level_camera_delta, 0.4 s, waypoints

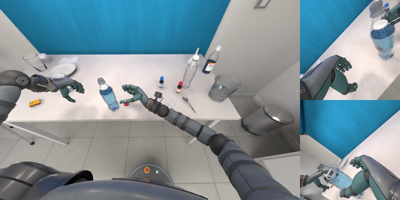R -138 399 341, -100 0 -5, -5 0 100, 86, tips 15 -4 124, 21 97 126, 4 97 125, -12 98 122, -28 98 106. L -382 408 336, 0 100 0, -24 0 -97, 48, tips 15 -15 124, 21 -78 125, 4 -78 125, -12 -79 122, -27 -81 109. Camera 530, 0 80 60, 100 0 0

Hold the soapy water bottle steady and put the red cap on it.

R498503500500500500499t500500500i500500500m500500500r500500500 L501500501500500500500t500500500i500500500m500500500r500500500l500500500
